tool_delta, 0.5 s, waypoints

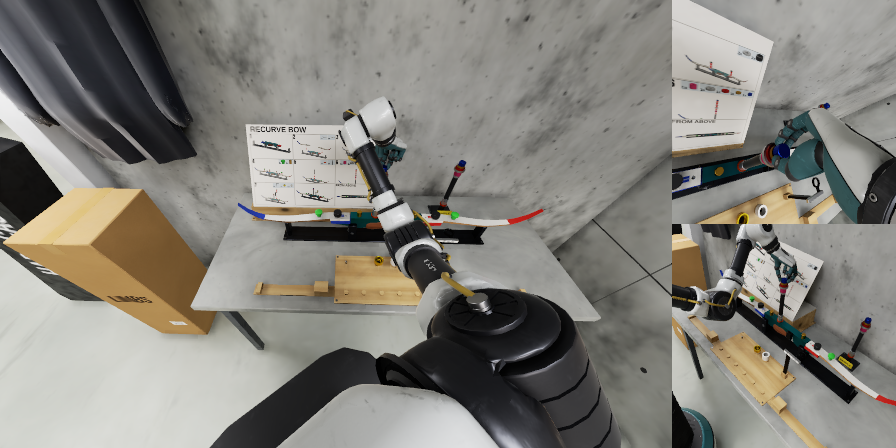R 154 414 637, 0 100 0, 63 0 78, 15, tips 16 32 124, 24 61 125, 6 64 125, -10 43 56, -22 42 51. Base. Head -34 47. Camera 756, 0 73 68, 100 0 0

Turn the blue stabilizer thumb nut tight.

R498501500500500500518t497490500i500511500m500506500r500499504l500499503 B500500500
